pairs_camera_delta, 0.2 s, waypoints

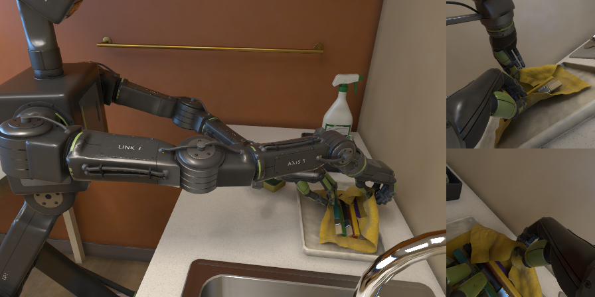R 372 117 841, 20 80 56, 95 -30 10, 0, tips 16 45 122, 22 58 125, 4 55 124, -12 52 122, -27 55 109. L 272 139 875, 59 78 21, -76 45 48, 0, tips 16 -46 122, 22 -58 125, 4 -54 124, -13 -52 122, -27 -53 109. Base. Camera 1483, 0 -89 -46

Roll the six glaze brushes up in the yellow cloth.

R: position x=+0 y=+0 z=+0 grip=+1 thumb thumb_x=+2 thumb_y=+17 thumb_z=-8 index index_x=-2 index_y=-13 index_z=-5 middle middle_x=+0 middle_y=-3 middle_z=-2 ring ring_x=+0 ring_y=+0 ring_z=+0 little little_x=+0 little_y=+0 little_z=+0 | L: position x=+1 y=-4 z=-2 rotation rx=-0.2 ry=+0.5 rz=-0.9 thumb thumb_x=+1 thumb_y=-14 thumb_z=-7 index index_x=-2 index_y=+11 index_z=-5 middle middle_x=+1 middle_y=+3 middle_z=-1 ring ring_x=+0 ring_y=+0 ring_z=+0 little little_x=+0 little_y=+0 little_z=+0 | base forward=+0 left=+0 turn_left=+0.0
